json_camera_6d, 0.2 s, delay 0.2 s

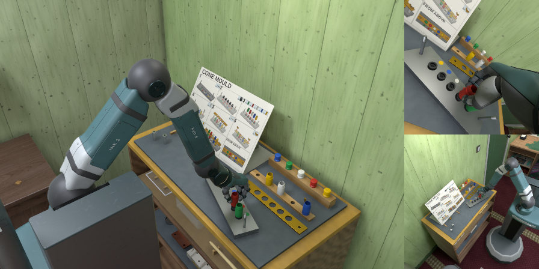R 110 214 1328, 1 80 60, 88 -30 37, 18, tips 16 30 124, 24 63 125, 6 62 125. Base. Camera 1918, -1 -80 -60
{"arm": {"position": [0.110, 0.214, 1.328], "rotation": [-0.476, -0.523, 0.707, 0.879, -0.296, 0.373], "gripper": 0.018, "thumb": [0.016, 0.030, 0.124], "index": [0.024, 0.063, 0.125], "middle": [0.006, 0.062, 0.125]}, "base": [0.000, 0.000, 0.000]}

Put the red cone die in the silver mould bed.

{"arm": {"position": [0.111, 0.219, 1.330], "rotation": [-0.456, -0.542, 0.706, 0.890, -0.284, 0.357], "gripper": 0.003, "thumb": [0.017, 0.046, 0.118], "index": [0.022, 0.053, 0.122], "middle": [0.006, 0.054, 0.122]}, "base": [0.000, 0.000, 0.000]}
